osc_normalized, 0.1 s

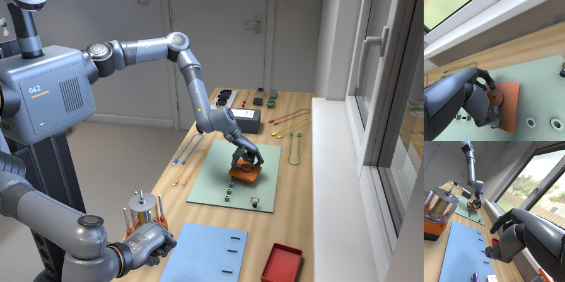R 694 -183 178, 4 49 -87, 8 86 50, 18, tips 17 23 123, 26 70 125, 6 44 75, -13 40 67. L 604 379 49, -2 -17 -98, -67 -73 14, 21, tips 17 -21 108, 26 -72 108, 6 -44 65, -13 -41 57. Base. Camera 1133 -595 797, -50 71 -49, 83 56 -3

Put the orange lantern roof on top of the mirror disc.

[0.000, 0.000, 0.000, 0.000, 0.000, 0.000, 0.63, 0.000, 0.000, 0.000, 0.000, 0.000, 0.000, 0.000, 0.000, 0.000, 0.000, 0.000, 0.000, -0.001, 0.003, 0.010, 0.000, 0.000, 0.000, 0.87, 0.000, 0.000, 0.000, 0.000, 0.000, 0.000, 0.000, 0.000, 0.000, 0.000, 0.000, 0.000, 0.000, 0.000, 0.000]
